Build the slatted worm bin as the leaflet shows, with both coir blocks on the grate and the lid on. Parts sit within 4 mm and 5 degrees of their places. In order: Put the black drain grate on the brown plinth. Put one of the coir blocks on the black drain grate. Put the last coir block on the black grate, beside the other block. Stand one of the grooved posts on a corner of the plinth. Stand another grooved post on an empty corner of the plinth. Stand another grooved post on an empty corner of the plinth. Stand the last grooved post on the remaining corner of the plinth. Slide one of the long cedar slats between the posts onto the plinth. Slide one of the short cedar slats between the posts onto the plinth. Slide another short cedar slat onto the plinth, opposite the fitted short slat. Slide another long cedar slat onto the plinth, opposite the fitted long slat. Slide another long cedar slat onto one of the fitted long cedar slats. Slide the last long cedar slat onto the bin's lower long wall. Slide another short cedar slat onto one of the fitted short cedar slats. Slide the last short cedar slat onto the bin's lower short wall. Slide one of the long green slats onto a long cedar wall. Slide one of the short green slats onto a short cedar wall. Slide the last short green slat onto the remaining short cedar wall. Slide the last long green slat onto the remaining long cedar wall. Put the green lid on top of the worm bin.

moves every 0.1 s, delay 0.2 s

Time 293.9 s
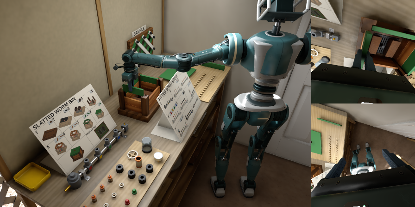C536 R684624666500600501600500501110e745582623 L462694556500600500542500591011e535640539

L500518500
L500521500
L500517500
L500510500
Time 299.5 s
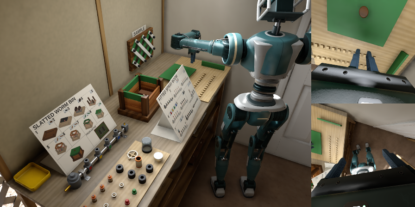C536 R684624666500600501600500501110e745582623 L570708677501600499546500589020e532640610

L533507537e531504539
L534508537e535505538
L534507538501501500500
L534507538
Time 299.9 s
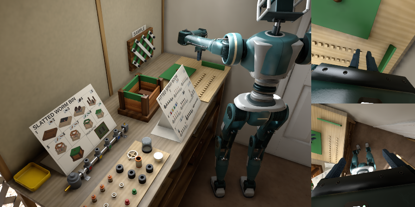C536 R684624666500600501600500501110e745582623 L585712693501600499547500588020e544641629

L533507537
L531508535
L527510530
L519511521
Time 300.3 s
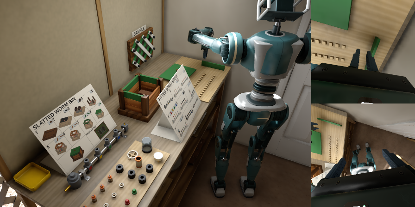C536 R684624666500600501600500501110e745581623 L599715710501600499548500588020e562644643

L509511511501501500500
L503511505
L500511502
L500510501500500500500
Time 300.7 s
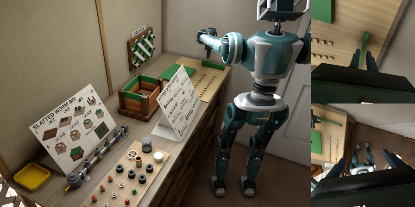C536 R684624666500600501600500501110e745581623 L607720718501600500548500588020e577648650

L500509500
L500507500
L499504500
hold
